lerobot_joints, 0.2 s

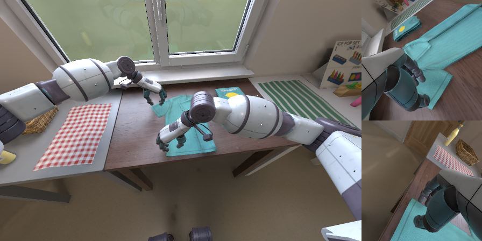R joints 81 47 -67 130 74 -65 -16, 482 -8 47, 0 -1 -100, 0 100 -1, 34, tips 21 31 153, 30 86 155, 6 85 154. L joints 106 36 -85 81 109 -60 -55, 788 63 47, 0 -1 -100, 1 100 -1, 33, tips 22 -31 153, 30 -85 155, 6 -85 155. Torso joints 379. Base. Head -8 52. Camera 228 -11 562, 61 -9 -79, -14 -99 0
{"right_j1.pos": 81.1, "right_j2.pos": 46.7, "right_j3.pos": -67.0, "right_j4.pos": 130.1, "right_j5.pos": 73.8, "right_j6.pos": -65.1, "right_j7.pos": -16.0, "right_grip.pos": 29, "right_thumb_x.pos": 21.3, "right_thumb_y.pos": 30.6, "right_thumb_z.pos": 153.2, "right_index_x.pos": 29.8, "right_index_y.pos": 85.7, "right_index_z.pos": 154.7, "right_middle_x.pos": 6.0, "right_middle_y.pos": 85.2, "right_middle_z.pos": 154.4, "left_j1.pos": 106.4, "left_j2.pos": 36.3, "left_j3.pos": -85.2, "left_j4.pos": 81.4, "left_j5.pos": 108.9, "left_j6.pos": -60.0, "left_j7.pos": -55.1, "left_grip.pos": 28, "left_thumb_x.pos": 21.5, "left_thumb_y.pos": -31.3, "left_thumb_z.pos": 153.3, "left_index_x.pos": 29.9, "left_index_y.pos": -85.1, "left_index_z.pos": 154.6, "left_middle_x.pos": 6.0, "left_middle_y.pos": -85.2, "left_middle_z.pos": 154.6, "t1.pos": 379.3, "forward.pos": 0.0, "left.pos": 0.0, "turn_left.pos": 0.0, "pan.pos": -8.0, "tilt.pos": 51.9}

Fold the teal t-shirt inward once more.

{"right_j1.pos": 79.9, "right_j2.pos": 46.5, "right_j3.pos": -67.6, "right_j4.pos": 129.6, "right_j5.pos": 72.2, "right_j6.pos": -64.2, "right_j7.pos": -16.2, "right_grip.pos": 29, "right_thumb_x.pos": 21.3, "right_thumb_y.pos": 30.3, "right_thumb_z.pos": 153.2, "right_index_x.pos": 29.9, "right_index_y.pos": 85.6, "right_index_z.pos": 154.7, "right_middle_x.pos": 6.0, "right_middle_y.pos": 85.1, "right_middle_z.pos": 154.4, "left_j1.pos": 105.0, "left_j2.pos": 36.4, "left_j3.pos": -84.8, "left_j4.pos": 81.2, "left_j5.pos": 108.7, "left_j6.pos": -59.2, "left_j7.pos": -56.1, "left_grip.pos": 28, "left_thumb_x.pos": 21.7, "left_thumb_y.pos": -31.4, "left_thumb_z.pos": 153.3, "left_index_x.pos": 29.8, "left_index_y.pos": -85.3, "left_index_z.pos": 154.7, "left_middle_x.pos": 5.9, "left_middle_y.pos": -85.3, "left_middle_z.pos": 154.7, "t1.pos": 379.3, "forward.pos": 0.0, "left.pos": 0.0, "turn_left.pos": 0.0, "pan.pos": -8.1, "tilt.pos": 51.9}
